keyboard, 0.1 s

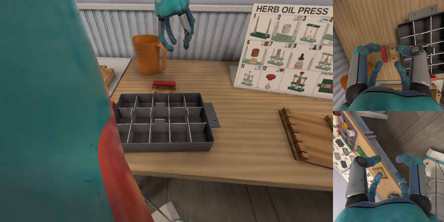R 460 86 -264, 42 82 38, -91 40 14, 47, tips 0 -30 124, 30 0 124, 0 30 123, -30 0 123. L 38 148 418, 28 96 4, 50 -11 -86, 47, tips 0 30 123, 30 0 123, 0 -30 123, -30 0 123. Base. Head 58 46. Camera 352, 0 72 69, 100 0 0

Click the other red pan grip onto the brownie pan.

L> a10 f19 w11 q2 j3
